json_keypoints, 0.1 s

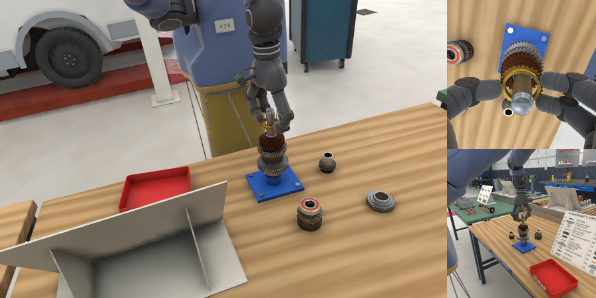R 610 -58 211, 1 1 -100, -98 -18 -1, 40, tips 0 -34 160, 15 30 160, -15 28 160. Base. Camera 1253 -279 631, -81 11 -58, 23 96 -13
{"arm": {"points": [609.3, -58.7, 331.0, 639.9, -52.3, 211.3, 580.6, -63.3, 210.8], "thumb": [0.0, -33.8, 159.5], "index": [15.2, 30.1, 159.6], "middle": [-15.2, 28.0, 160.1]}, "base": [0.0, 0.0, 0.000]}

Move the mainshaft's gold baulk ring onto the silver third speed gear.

{"arm": {"points": [610.4, -58.7, 333.7, 633.4, -53.8, 213.9, 588.8, -62.0, 213.6], "thumb": [0.0, -25.8, 156.5], "index": [15.2, 26.7, 157.8], "middle": [-15.2, 19.9, 157.3]}, "base": [0.0, 0.1, 0.000]}
